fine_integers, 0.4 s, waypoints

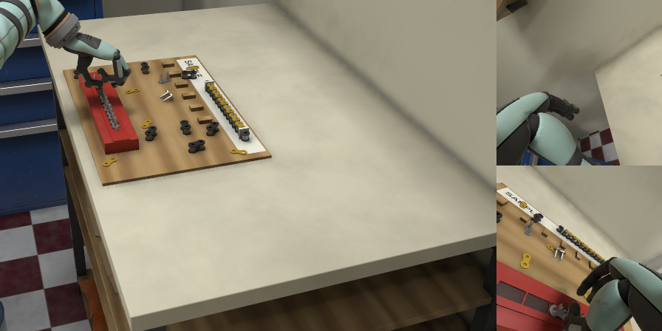R 375 -423 882, 8 -5 -100, 73 -68 9, 5, tips 15 27 90, 15 53 91, 5 36 62. L 465 -56 1175, 0 0 -100, -100 0 0, 81, tips 13 10 103, 18 -89 104, 3 -90 105. Camera -212 -1378 1426, 59 60 -54, 73 -69 4
37546,-42283,88175,28111,12177,794,530,1465,2675,8985,1502,5288,9135,532,3643,6164,46506,-5579,117516,-22212,22212,35,8060,1269,1030,10332,1783,-8902,10427,340,-8951,10525

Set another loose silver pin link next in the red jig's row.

50005,-39112,87410,30544,6822,37,498,1476,2744,8994,1498,5286,9127,531,3654,6220,46578,-5604,117481,-22213,22219,19,8060,1269,1030,10332,1783,-8902,10426,340,-8951,10525
